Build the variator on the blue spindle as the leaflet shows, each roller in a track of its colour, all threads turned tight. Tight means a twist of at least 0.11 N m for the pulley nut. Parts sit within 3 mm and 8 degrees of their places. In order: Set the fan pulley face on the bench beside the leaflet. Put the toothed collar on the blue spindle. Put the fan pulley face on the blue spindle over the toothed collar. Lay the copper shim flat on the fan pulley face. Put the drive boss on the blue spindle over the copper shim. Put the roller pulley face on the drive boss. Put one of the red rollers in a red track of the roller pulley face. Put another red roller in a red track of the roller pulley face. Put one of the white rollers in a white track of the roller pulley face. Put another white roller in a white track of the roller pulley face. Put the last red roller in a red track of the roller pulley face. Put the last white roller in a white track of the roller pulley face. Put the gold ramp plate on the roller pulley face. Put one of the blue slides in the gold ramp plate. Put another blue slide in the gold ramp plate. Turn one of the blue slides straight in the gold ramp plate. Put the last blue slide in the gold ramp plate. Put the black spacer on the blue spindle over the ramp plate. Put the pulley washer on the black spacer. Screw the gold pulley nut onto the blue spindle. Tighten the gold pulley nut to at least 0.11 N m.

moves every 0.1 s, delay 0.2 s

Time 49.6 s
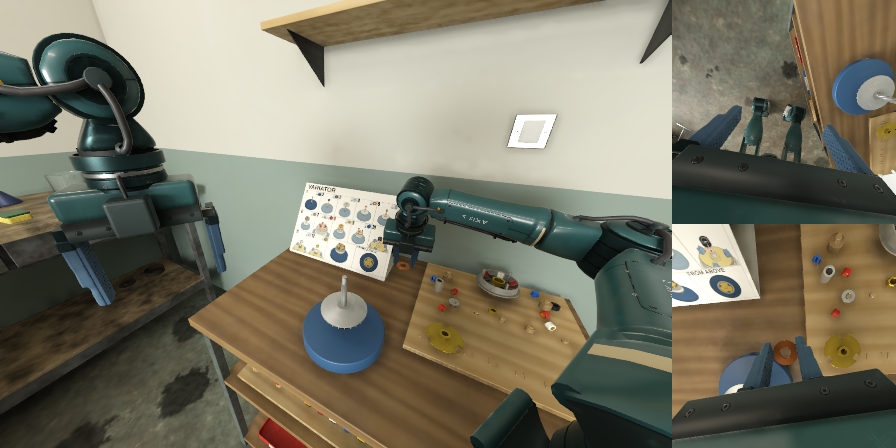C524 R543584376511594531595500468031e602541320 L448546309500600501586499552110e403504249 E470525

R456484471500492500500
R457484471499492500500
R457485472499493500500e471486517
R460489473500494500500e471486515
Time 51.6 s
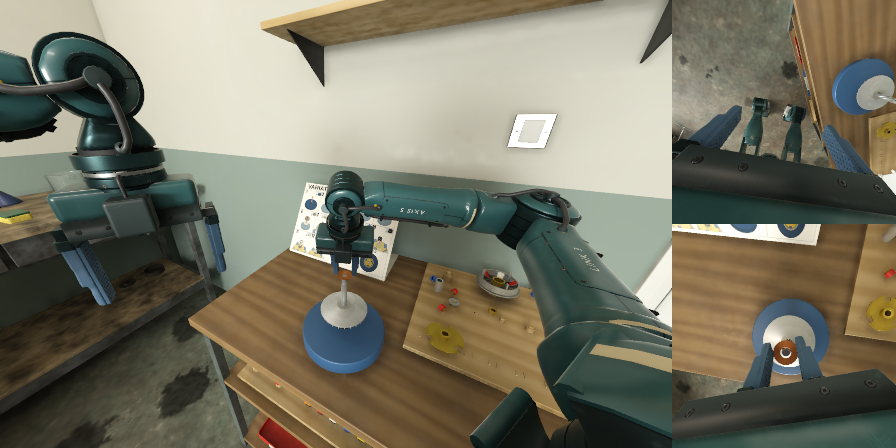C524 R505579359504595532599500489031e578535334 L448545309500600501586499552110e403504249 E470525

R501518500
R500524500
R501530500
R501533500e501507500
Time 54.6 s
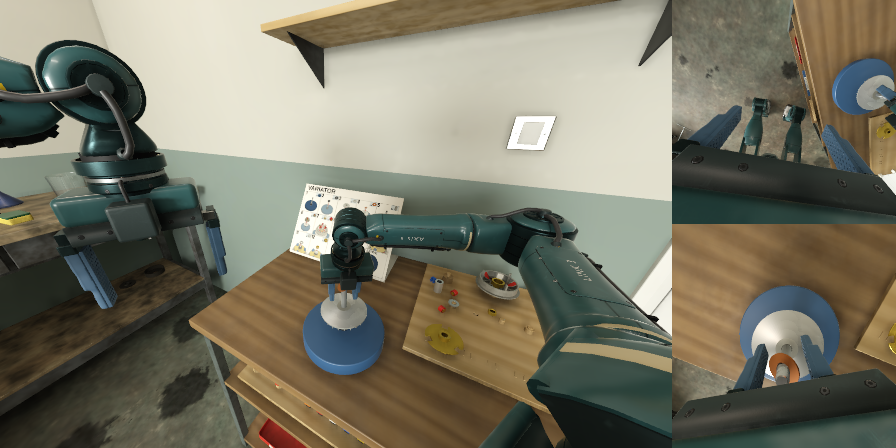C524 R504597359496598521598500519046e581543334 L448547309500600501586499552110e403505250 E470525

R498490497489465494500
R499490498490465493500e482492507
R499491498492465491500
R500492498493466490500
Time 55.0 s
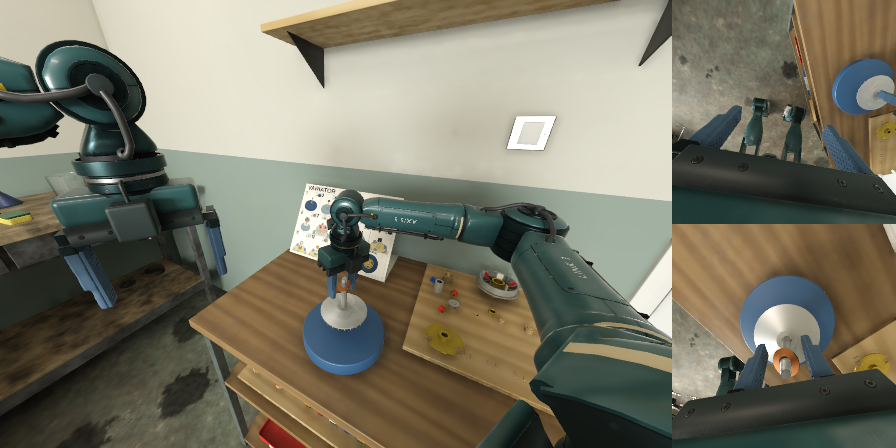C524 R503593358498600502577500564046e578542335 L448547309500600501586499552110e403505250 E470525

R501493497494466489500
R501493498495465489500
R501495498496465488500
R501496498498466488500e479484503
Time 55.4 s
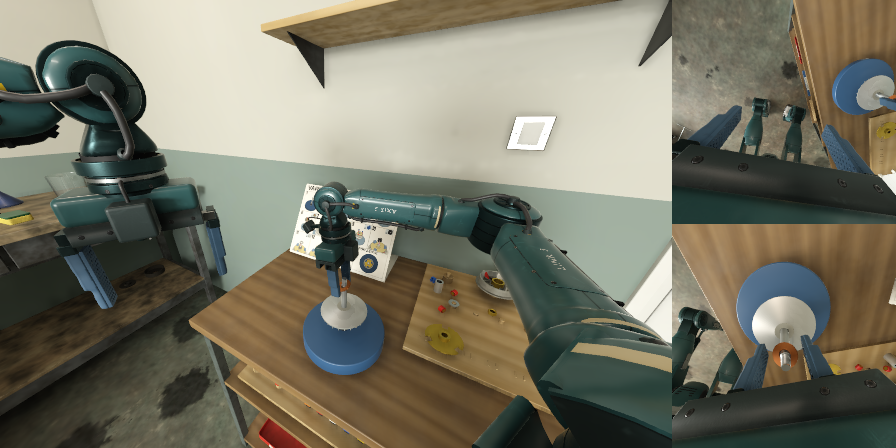C524 R504589357514599494538500593046e570539338 L448547309500600501586499552110e403505249 E470525

R502497499499471489500e483475500
R502497499500477491500
R501499500500487495500
hold
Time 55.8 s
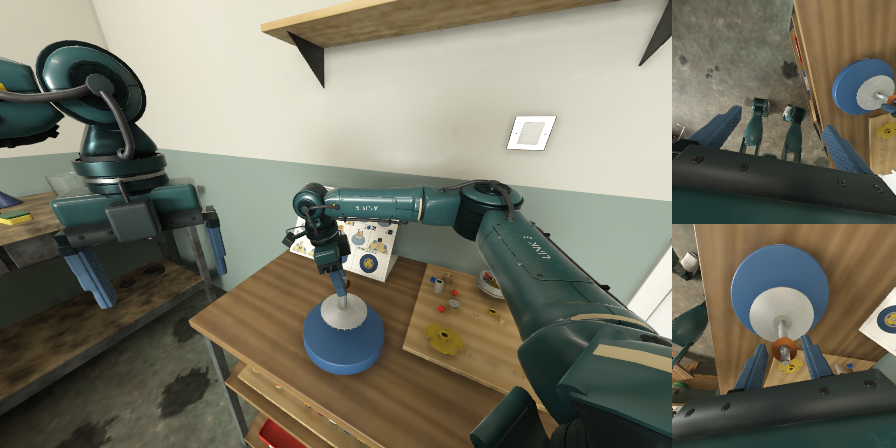C524 R504587356532595502494500600046e561533339 L448547309500600501586499552110e403505250 E470525

hold
hold
R500501499501500500493
hold
hold
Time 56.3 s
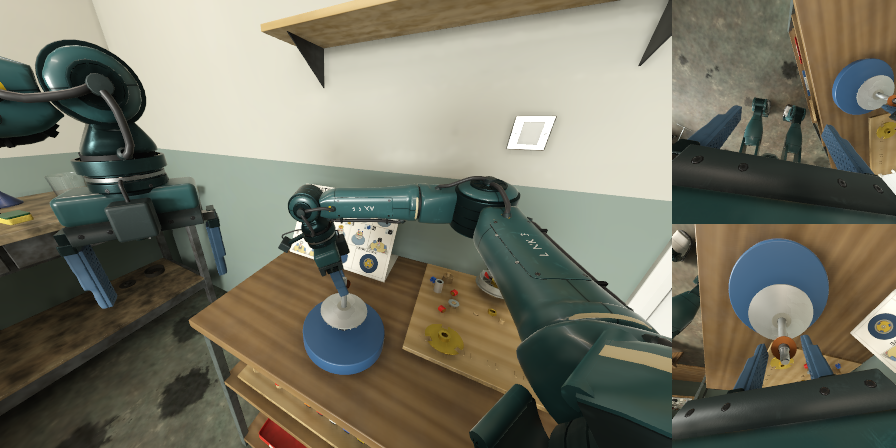C524 R504587356534594504486501599046e560531339 L448547309500600501586499552110e403505250 E470525

hold
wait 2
R500500500500500500486
hold
hold
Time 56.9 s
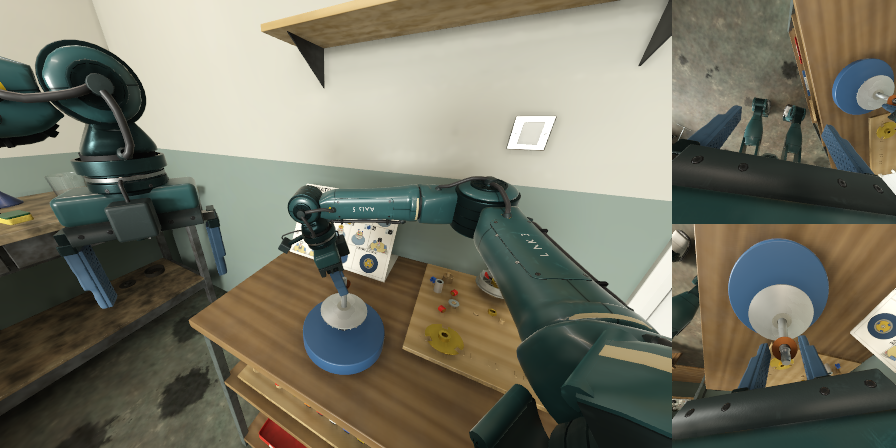C524 R504587356534594505486500599038e560531339 L448547309500600501586499552110e403505250 E470525

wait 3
R500500500500500502490
R500499500500500505500
R500499500499500508500
R500498499498500511500
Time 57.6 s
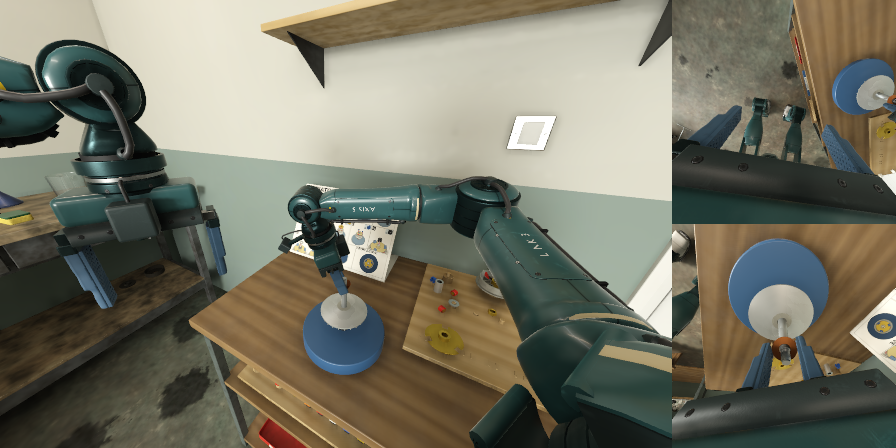C524 R504587356533594505486500599032e560531339 L448547309500600501586499552110e403505250 E470525

R500498499498501515500
R499497500498501517500e530503492
R499497500498500518500
R499497500498500518500
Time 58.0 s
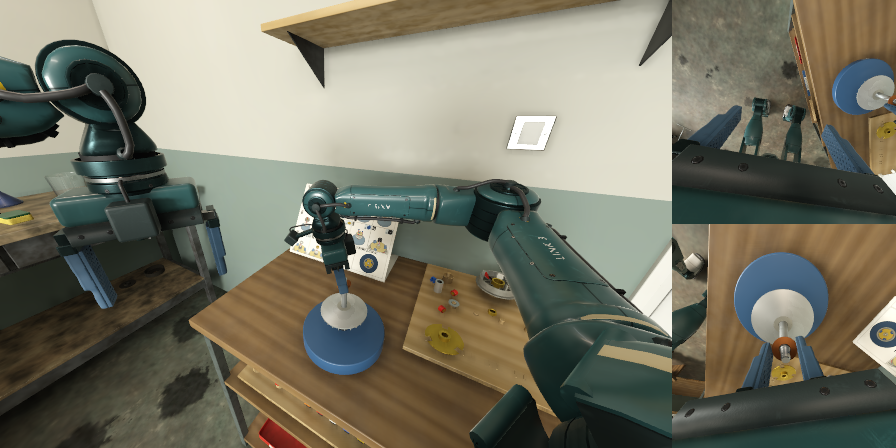C524 R504587356519598503486500599032e568533337 L448547309500600501586499552110e403505249 E470525

R499498500498500517500 L500501500
R500497500498500516500
R500498500499500512500
R500499500
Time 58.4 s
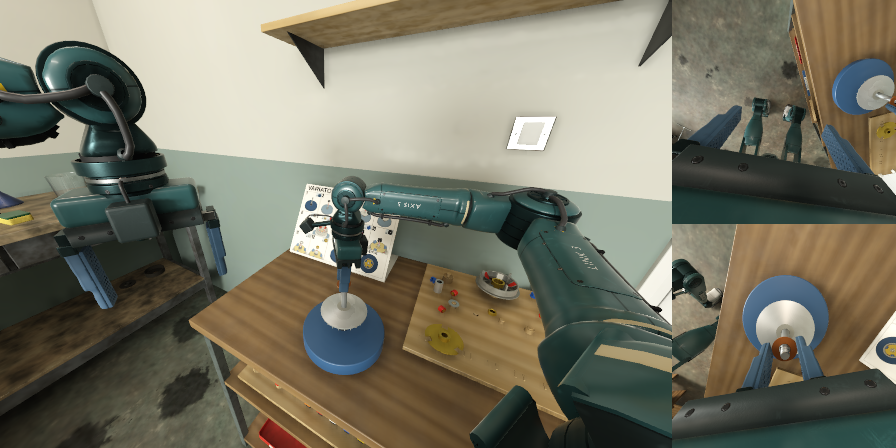C524 R504586356493600499487500599032e580535334 L448547309500600501586499552110e403505249 E470525

R499500500500500502500
hold
hold
hold
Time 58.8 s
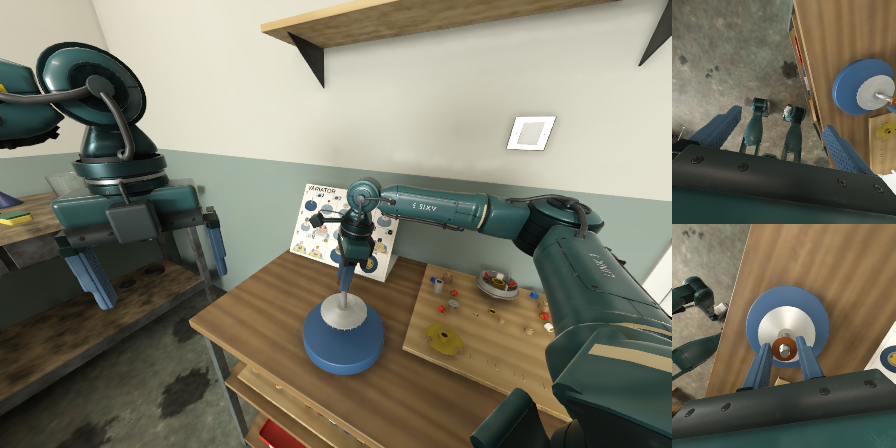C524 R504586356483598498487499599032e585537332 L448547309500600501586499552110e403505250 E470525

R501501500
R501503500
R501505500
R500508500
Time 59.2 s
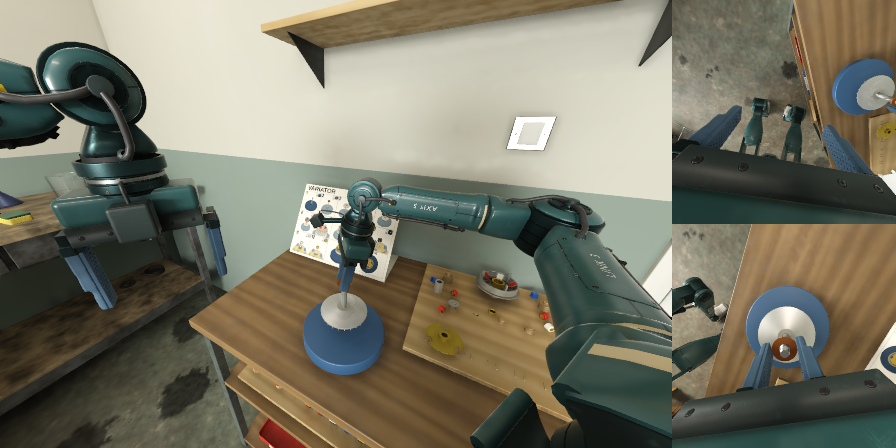C524 R504586356482598498487499599032e585537331 L448547309500600501586499552110e403505250 E470525

R500511500
R500518500
R500524500
R500527500
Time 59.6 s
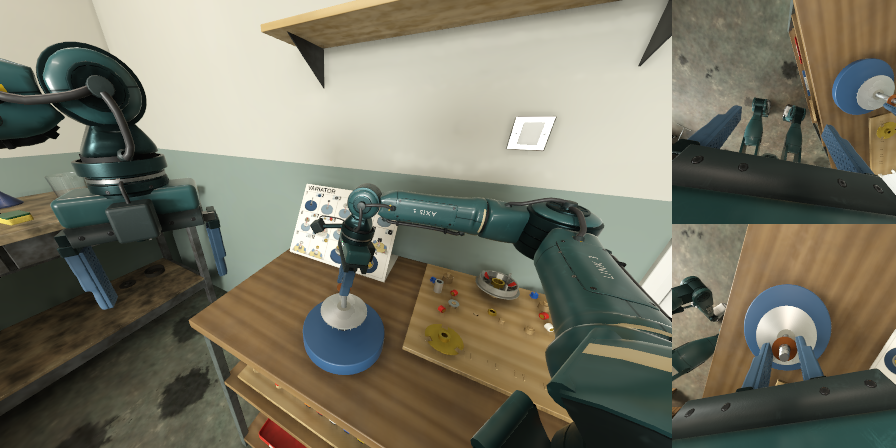C524 R504590356482598498487500599032e585538331 L448547309500600501586499552110e403505250 E470525

R500525501
R501519500
R501512500
R500506500
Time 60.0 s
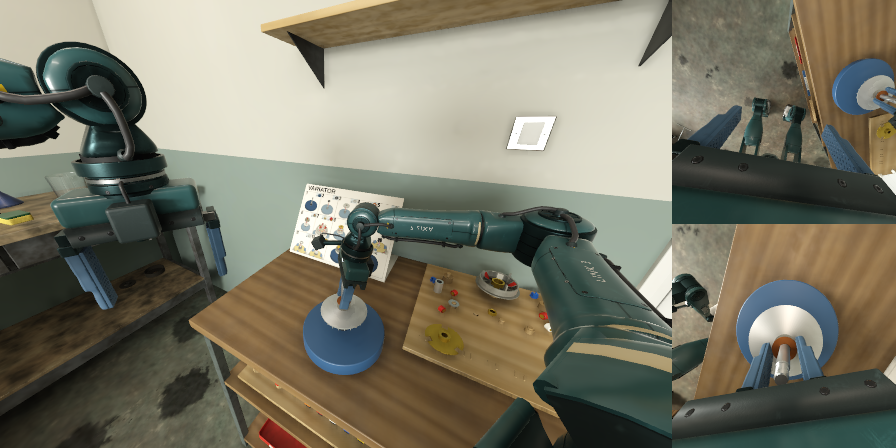C524 R504600356482598498486500599032e585542332 L448547309500600501586499552110e403505250 E470525

hold
hold
R500500500500500500510
hold
hold
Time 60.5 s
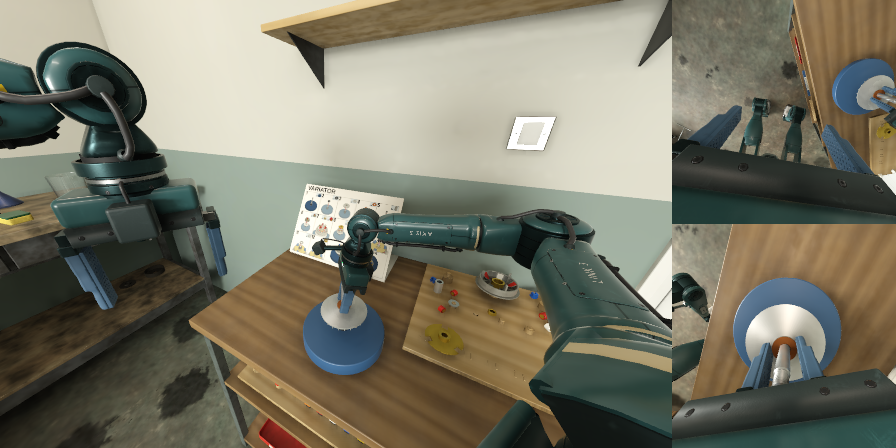C524 R504602356482598498486500599032e585543332 L448547309500600501586499552110e403505250 E470525

hold
R501499501
R506492503500503500500
R513487507500507500500
R527491513499514501500
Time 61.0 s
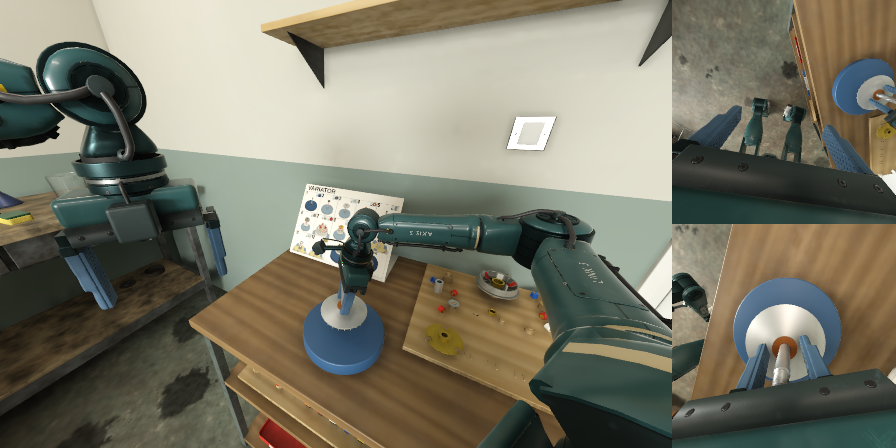C524 R505602356482598498487500599042e586542331 L448547309500600501586499552110e403505250 E470525

R540501520499520502500
R548507524500524503500
R550508525501525503500
R550507525501525502500
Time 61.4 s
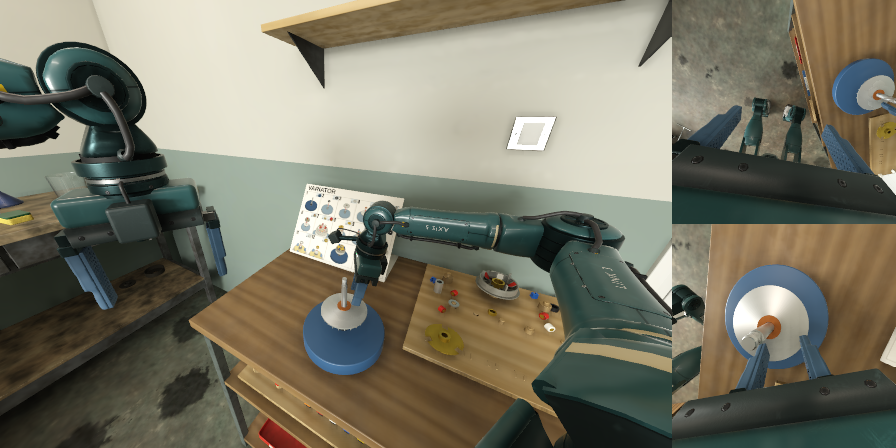C524 R515599362481598501505500600042e593543327 L448547309500600501586499552110e403505250 E470525

R550507525500524502500
R549507525501524502500
R550508525501525502500
R550507525501525502500
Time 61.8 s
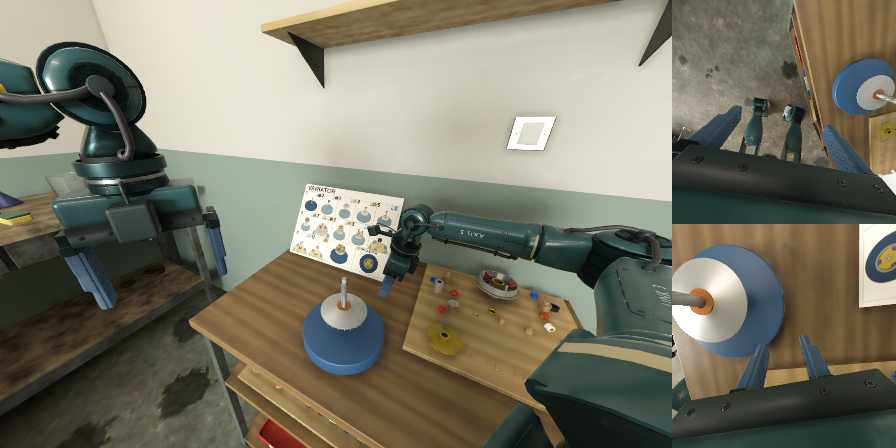C524 R535602372479597509539500592042e604545318 L448547309500600501586499552110e403505250 E470525

R550507525502525502500
R551507525502525502500
R551507524502524501500
R550507524502524501500
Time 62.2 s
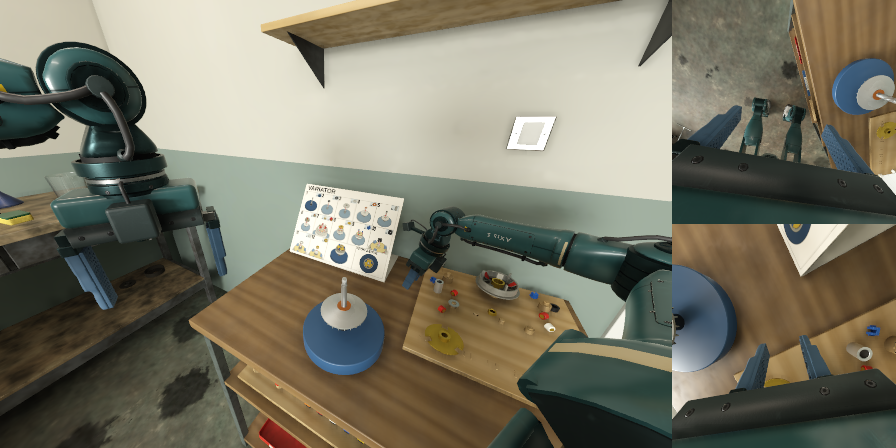C524 R558606384481596519572501569042e611545310 L448547309500600501586499552110e403505250 E470525

R546507523502522501500
R536508517502517501500
R523508511501511500500
R511506505
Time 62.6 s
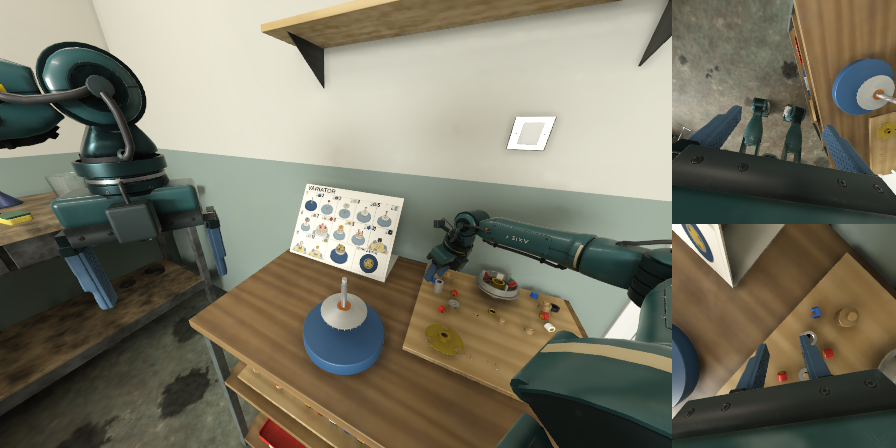C524 R576609393486595526589501545042e612546309 L448547309500600501586499552110e403505250 E470525

hold
hold
hold
hold
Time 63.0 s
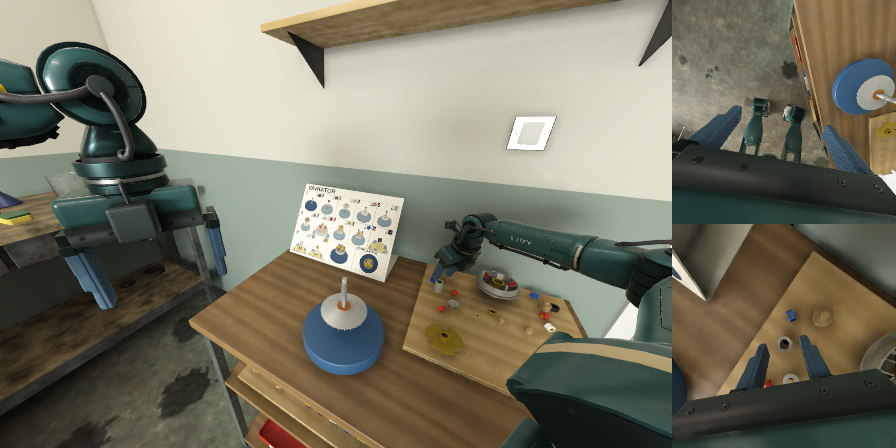C524 R582611396488595528593501536042e611546309 L448547309500600501586499552110e403505250 E470525

hold
R500499500500501500500
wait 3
R499509501501500500490
R499518501
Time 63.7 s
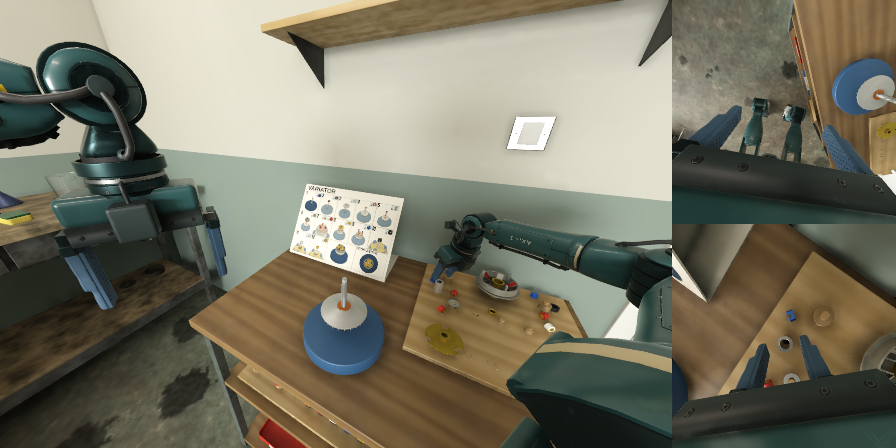C524 R582611396489595528594501535042e611546309 L448547309500600501586499552110e403505250 E470525

R500521501
R500517500
R500510500
hold
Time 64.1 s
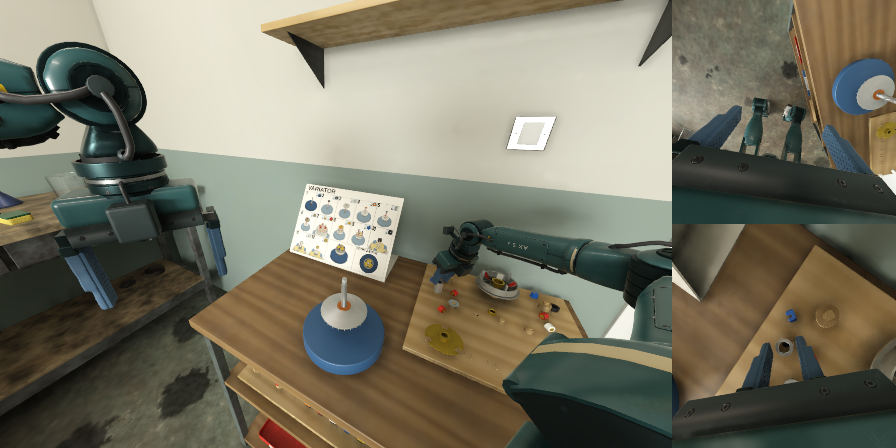C524 R582616396489595529593500535032e611547310 L448547309500600501586499552110e403505250 E470525

hold
hold
R500500500500500499480
hold
hold
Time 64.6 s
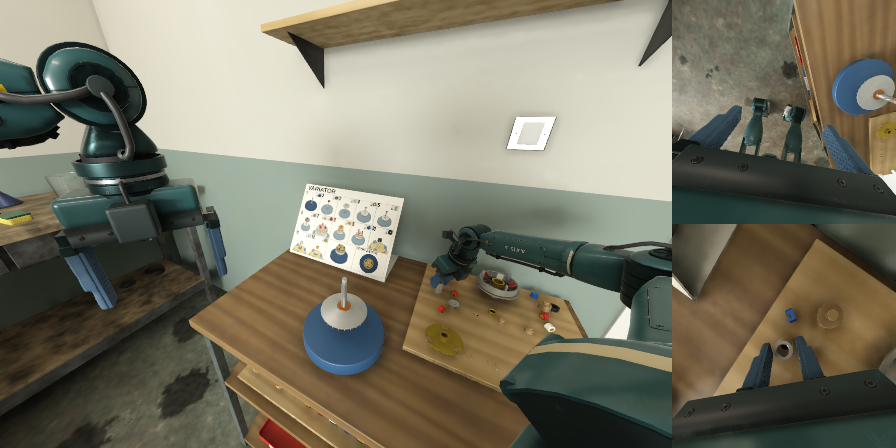C524 R582619396489595529593500536032e610547311 L448547309500600501586499552110e403505250 E470525

hold
R498494499
R494484496
R484475491
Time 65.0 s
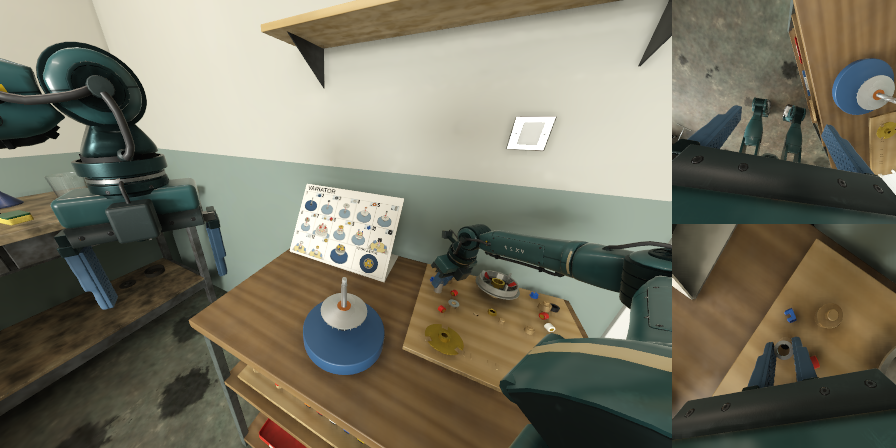C524 R582619396489595529593500535023e610547311 L448547309500600501586499552110e403505250 E470525

R472473484500499501500
R462475478
R459476476499500500500
R458476476499500500500
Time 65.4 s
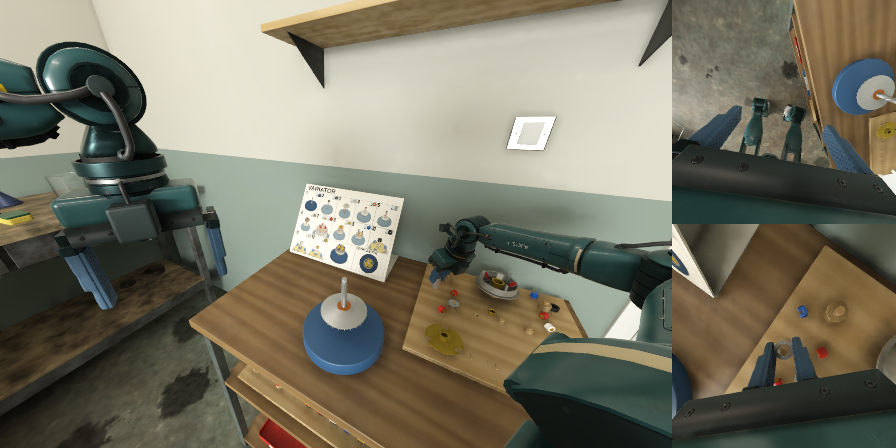C524 R575611393489595529593500536023e612546308 L448547309500600501586499552110e403505250 E470525

R458476477
R459476476499499500500
R459475476
R459475476
